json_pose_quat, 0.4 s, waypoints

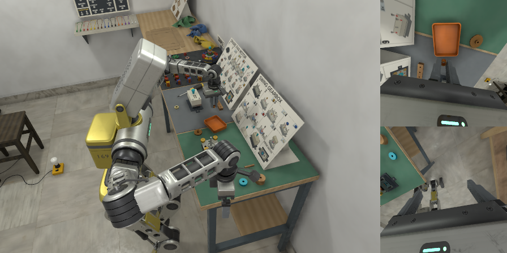R 380 -308 293, 0 0 -100, 0 -100 0, 110. L 398 389 129, 0 1 -100, -96 -28 0, 13. Base. Camera 309 -805 1055, -3 74 -67, 100 0 -5
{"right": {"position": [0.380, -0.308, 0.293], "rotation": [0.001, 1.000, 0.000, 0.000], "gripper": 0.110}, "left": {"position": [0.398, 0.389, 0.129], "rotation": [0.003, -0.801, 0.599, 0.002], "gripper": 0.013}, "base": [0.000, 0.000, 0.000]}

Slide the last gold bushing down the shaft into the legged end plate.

{"right": {"position": [0.380, -0.309, 0.292], "rotation": [0.000, 1.000, 0.000, 0.000]}, "left": {"position": [0.381, 0.232, 0.179], "rotation": [0.000, -0.800, 0.600, 0.002], "gripper": 0.000}}
